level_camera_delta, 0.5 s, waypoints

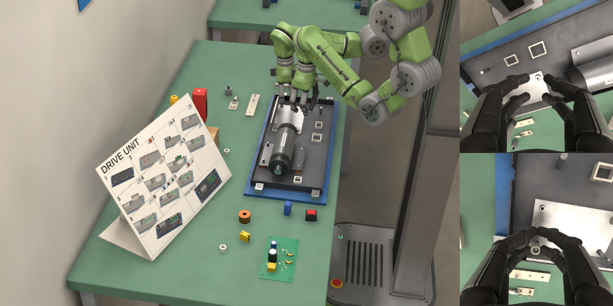R 184 1192 1872, 7 100 0, -3 0 -100, 0, tips 19 -5 146, 18 8 146, -18 13 146, -18 -16 146. L 226 1127 1716, 0 100 0, -56 0 -83, 21, tips 18 19 146, 18 -19 146, -18 -18 146, -18 18 146. Base. Camera 1246, -1 61 79, 100 2 0

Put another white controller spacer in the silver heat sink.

R500513500500500500500t500503498i500496498m500496499r500505499 L500500500500500500499t500500500i500500500m500500500r500500500 B500500500
